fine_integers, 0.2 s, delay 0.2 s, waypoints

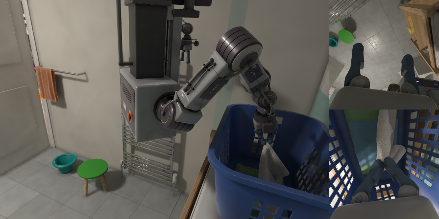R 379 -285 1135, 27 -8 -96, 80 -53 27, 1. L 353 369 1324, 0 0 -100, 0 -100 0, 72. Base. Camera -225 -748 1517, 35 85 -39, 93 -36 4
37925,-28518,113513,25677,13900,2993,134,35297,36903,132373,31410,1,-3,7200,0,0,0

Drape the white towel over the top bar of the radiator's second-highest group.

39176,-27175,120006,24028,14520,4185,66,35294,36899,132379,31417,1,-4,7200,11,18,-2
